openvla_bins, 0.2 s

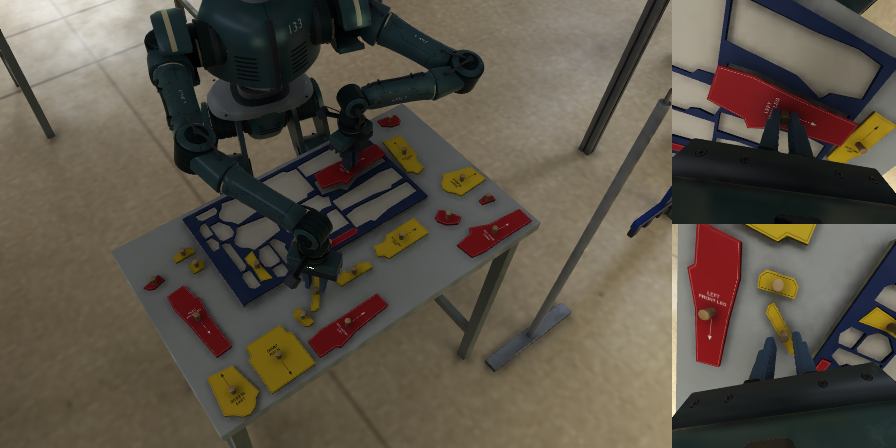R -46 136 1342, 0 60 80, -96 -24 17, 24. L 38 -160 1550, 0 61 79, 70 -56 43, 13. Base. Camera 1998, 0 -60 -80

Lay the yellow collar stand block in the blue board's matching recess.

129 133 135 128 128 128 55 128 133 135 128 128 128 1 128 128 128
